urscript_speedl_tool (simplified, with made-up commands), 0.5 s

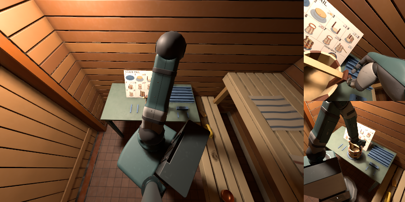R 116 731 546, 1 100 2, 30 -2 95, 10, tips 15 29 123, 16 63 125, 7 44 64. Base. Head -55 56. Camera 1746, 0 83 56, 100 0 0

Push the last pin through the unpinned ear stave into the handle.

speedl(in_tool([0.000, 0.000, -0.015, 0.00, -0.01, 0.00]), a=5)
rq_move(224)
set_thumb([-0.002, -0.001, 0.002])
set_index([-0.002, 0.006, 0.000])
set_middle([0.000, -0.002, 0.014])
set_base([0.000, 0.000, 0.000])
set_head([0.00, 0.00])
